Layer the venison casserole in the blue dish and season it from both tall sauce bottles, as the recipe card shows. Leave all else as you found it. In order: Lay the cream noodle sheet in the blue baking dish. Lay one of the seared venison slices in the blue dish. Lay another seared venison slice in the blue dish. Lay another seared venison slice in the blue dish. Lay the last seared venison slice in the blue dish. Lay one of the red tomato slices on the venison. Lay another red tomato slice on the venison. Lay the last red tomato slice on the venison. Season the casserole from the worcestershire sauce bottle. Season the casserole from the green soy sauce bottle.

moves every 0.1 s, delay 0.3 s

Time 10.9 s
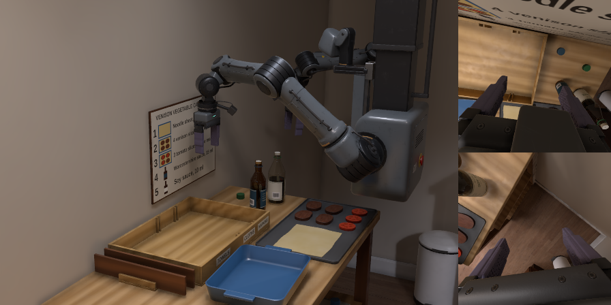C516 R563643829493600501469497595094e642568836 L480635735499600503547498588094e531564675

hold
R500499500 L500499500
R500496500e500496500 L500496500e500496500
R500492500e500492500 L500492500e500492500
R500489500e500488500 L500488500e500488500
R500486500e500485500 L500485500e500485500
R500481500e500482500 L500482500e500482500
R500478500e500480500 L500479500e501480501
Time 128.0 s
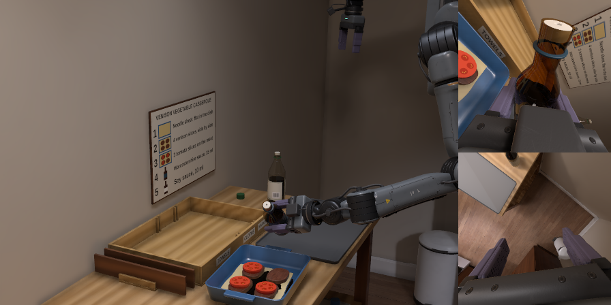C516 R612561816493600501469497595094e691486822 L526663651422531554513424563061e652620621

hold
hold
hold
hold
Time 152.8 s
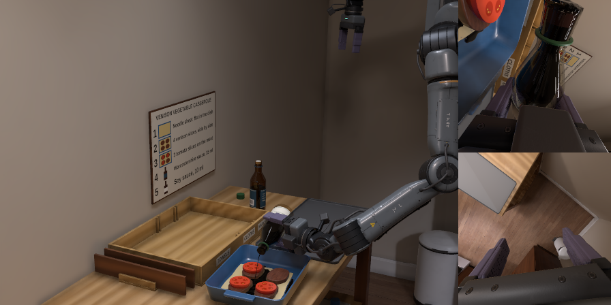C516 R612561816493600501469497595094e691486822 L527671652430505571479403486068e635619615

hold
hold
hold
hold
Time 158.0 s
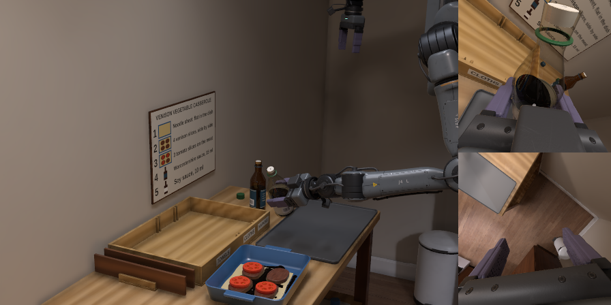C516 R612561816494600501469497595094e691486822 L535658695431535564545451575068e650620620

L510499554491508506500
L510499554491508506500
L510500555492508506500
L510500555492508506500
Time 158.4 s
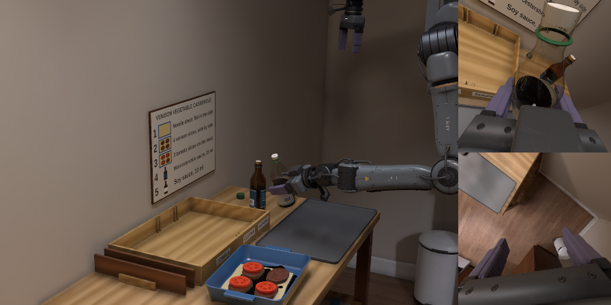C516 R612561816494600501469497595094e691486822 L538659716435537567556464574068e647623627

L510499554491508506500
L510499553491508506500
L510499554491508505500
L507503553492507505500
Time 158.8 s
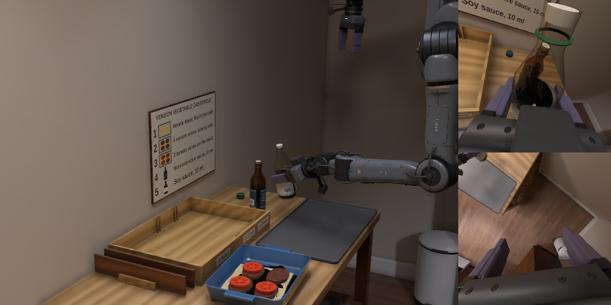C516 R612561816494600501469497595094e691486822 L543659740440540569568480571068e642625639

L503508550493506505500
L498516541495505503500
L492523532497503502500
L488528524
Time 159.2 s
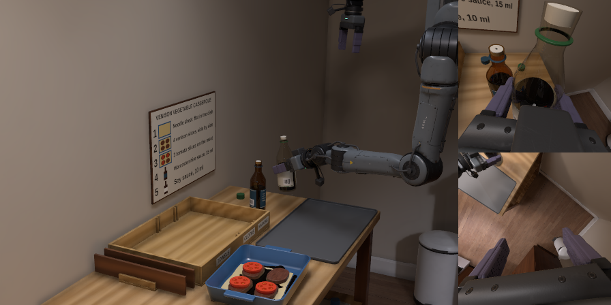C516 R612561816494600501469497595094e691486822 L546660764444544570577495564068e634625653

L487528519
L489524512
L494518506
L498513501
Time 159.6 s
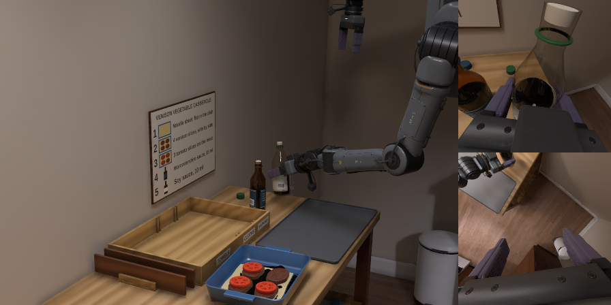C516 R612561816494600501469497595094e691486822 L543671778445545571579500561068e625622667

L499510500
L499507500500500500526
hold
hold
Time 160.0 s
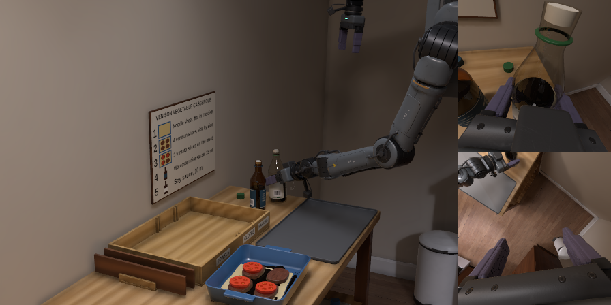C516 R612561816494600501469497595094e691486822 L541678781445545571579500561068e620619674

hold
hold
L500501499
hold
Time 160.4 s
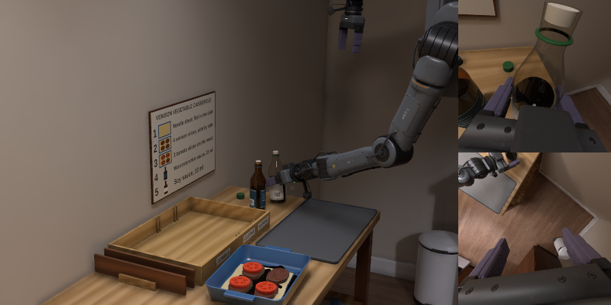C516 R611561816493600501469497595094e691486822 L540679781445545571579500561078e620619675

hold
hold
hold
hold
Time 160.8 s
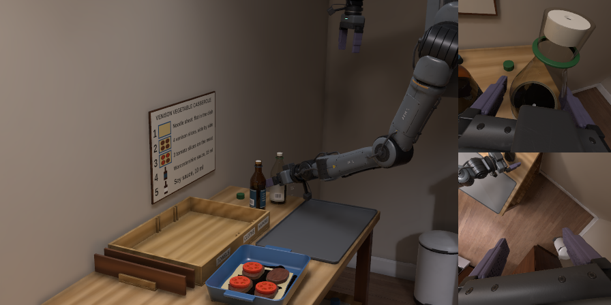C516 R612561816493600501469497595094e691486822 L540680781445545571579500561094e620619675

L503499497
L507499492
L513499484
L518497477
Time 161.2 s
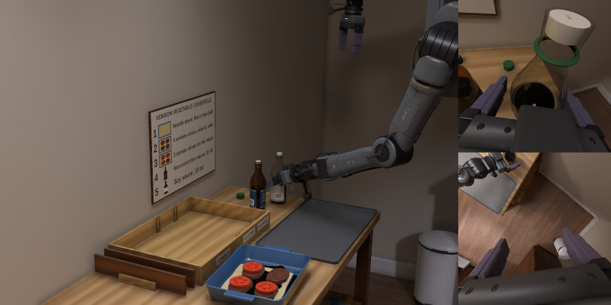C516 R611561816493600501469497595094e691486822 L541679780445545571579500561094e620619675

L522495472
L524493470500500500500
L525490468
L526488467
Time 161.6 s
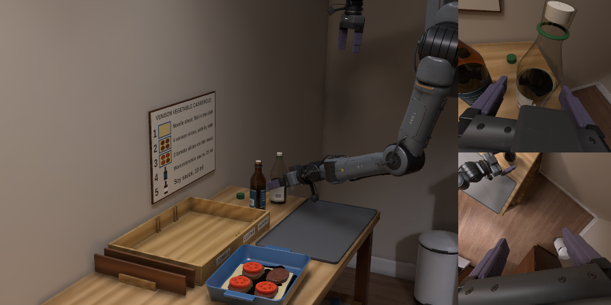C516 R612561816493600501469497595094e691486822 L547678772445545571579500561094e626622666

L524488470
L520489475
L513492483
L508496489
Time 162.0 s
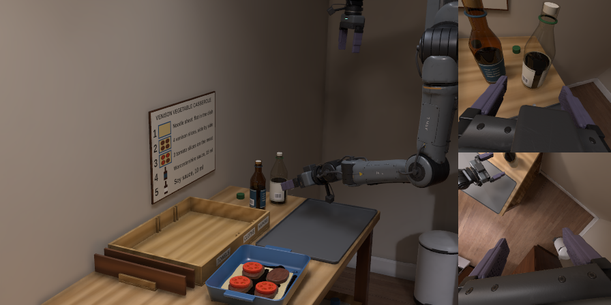C516 R612561816493600501469497595094e691486822 L558674758445545570579500561094e638626650

L503498496
L501499499
hold
hold
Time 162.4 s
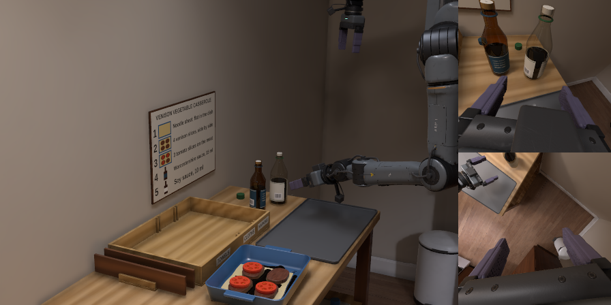C516 R612561816493600501469497595094e691486822 L563671751445545571579500561094e645625641

hold
hold
hold
hold
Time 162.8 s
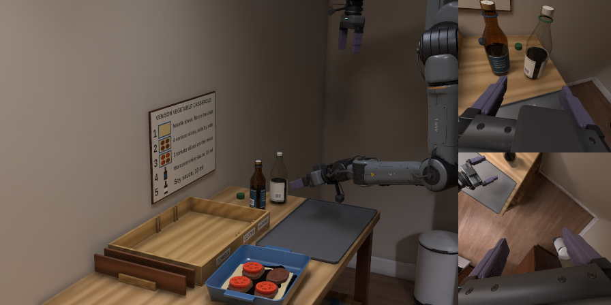C516 R612561816493600501469497595094e691486822 L563671751445545571579500561094e645625641

hold
hold
hold
hold
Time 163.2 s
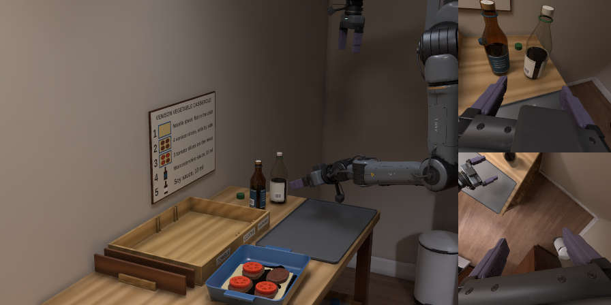C516 R612561816493600501469497595094e691486822 L563671751445545571579500561094e645625641

hold
hold
hold
hold
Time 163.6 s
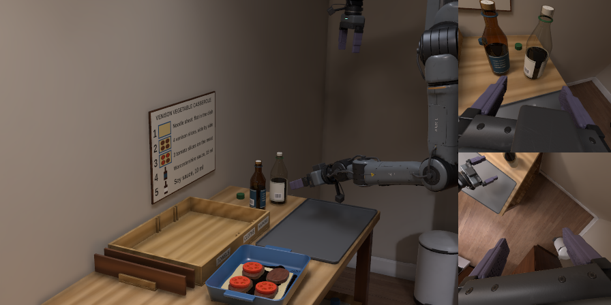C516 R612561816493600501469497595094e691486822 L563671751445545571579500561094e645625641

hold
hold
hold
hold
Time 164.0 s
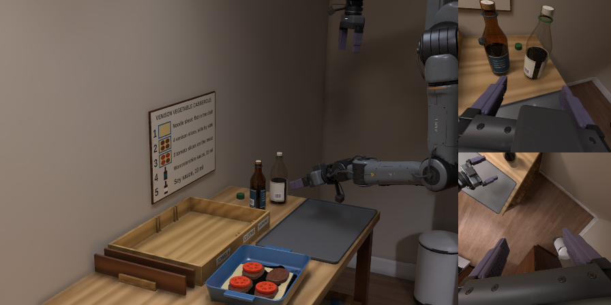C516 R612561816493600501469497595094e691486822 L563671751445545571579500561094e645625641

hold
hold
hold
hold
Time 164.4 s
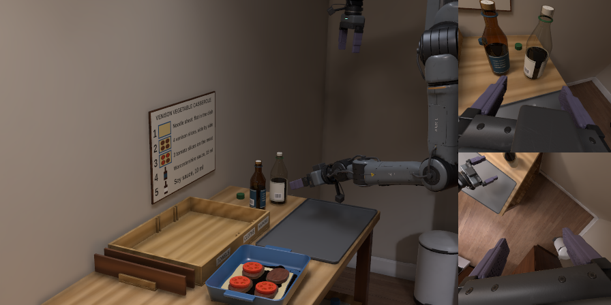C516 R612561816493600501469497595094e691486822 L563671751445545571579500561094e645625641

hold
hold
hold
hold
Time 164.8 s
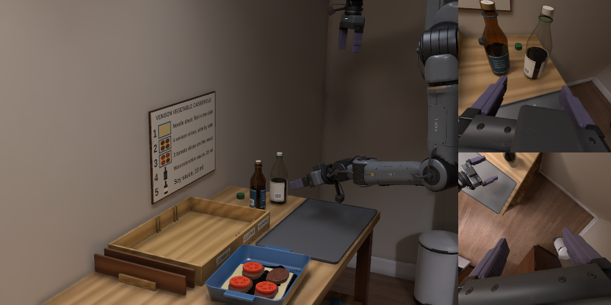C516 R612561816493600501469497595094e691486822 L563671751445545571579500561094e645625641

hold
hold
hold
hold
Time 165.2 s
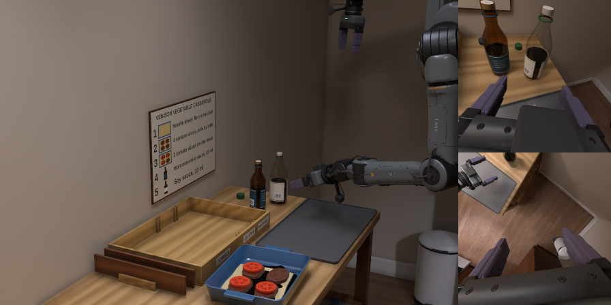C516 R612561816493600501469497595094e691486822 L563671751445545571579500561094e645625641

hold
hold
hold
hold
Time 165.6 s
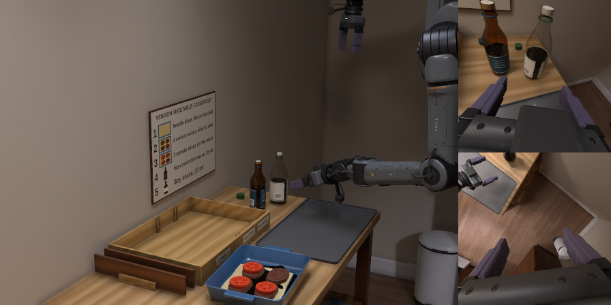C516 R612561816493600501469497595094e691486822 L563671751445545571579500561094e645625641

hold
hold
hold
hold
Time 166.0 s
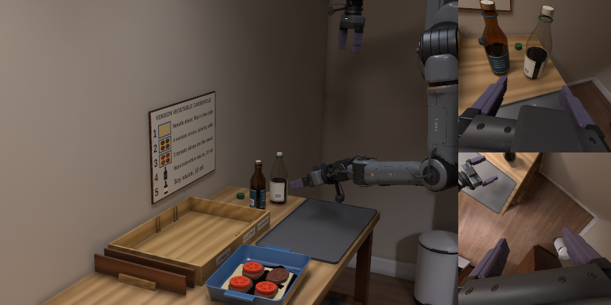C516 R612561816493600501469497595094e691486822 L563671751445545571579500561094e645625641

hold
hold
hold
hold
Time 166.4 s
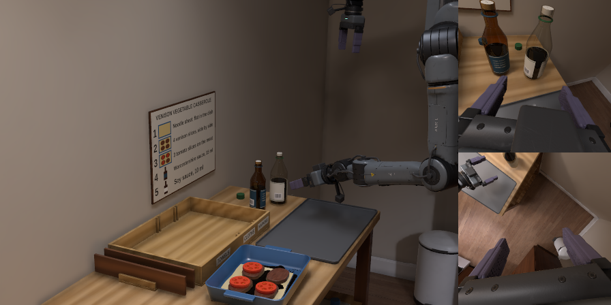C516 R612561816493600501469497595094e691486822 L563671751445545571579500561094e645625641

hold
hold
hold
hold
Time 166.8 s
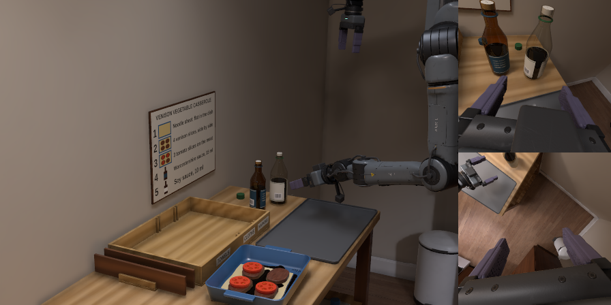C516 R612561816493600501469497595094e691486822 L563671751445545571579500561094e645625641

hold
hold
hold
hold
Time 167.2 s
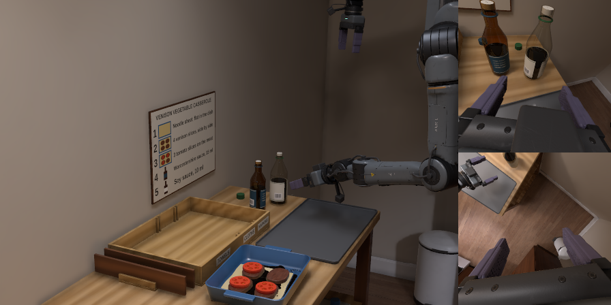C516 R612561816493600501469497595094e691486822 L563671751445545571579500561094e645625641

hold
hold
hold
hold
